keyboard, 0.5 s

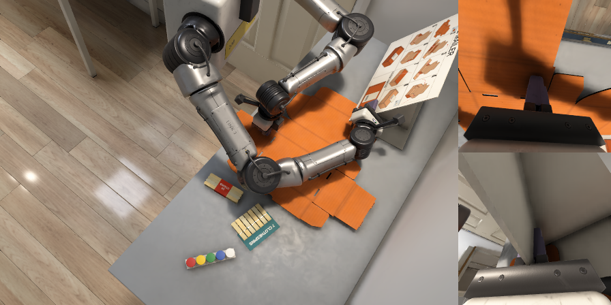R 516 958 691, 44 13 89, 72 53 -44, 3. L 175 1019 628, 2 100 0, 64 -1 77, 0. Base. Camera 1893, 5 88 47, 100 -6 0

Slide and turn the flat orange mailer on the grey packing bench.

R> x3
